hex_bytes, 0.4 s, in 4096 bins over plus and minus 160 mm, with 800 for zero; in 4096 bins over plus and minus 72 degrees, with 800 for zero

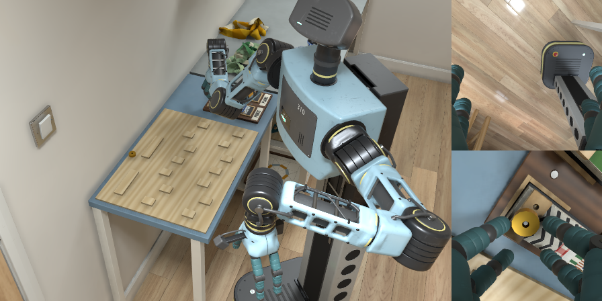R -18 1226 1680, 0 100 -1, 96 0 27, 29, tips 18 -23 131, 19 22 131, -19 21 130, -19 -21 130. L 77 892 633, 0 100 0, -35 0 94, 112, tips 19 66 131, 19 -66 131, -19 -66 131, -19 66 131. Base. Camera 1288, 1 67 74, 100 -2 0

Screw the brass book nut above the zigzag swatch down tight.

7FD8007FC7FD8057F9CCB7FF84C7FF8007CF8018007C8805800837809800800800800800800000800800800800800800800800800800800800800800800
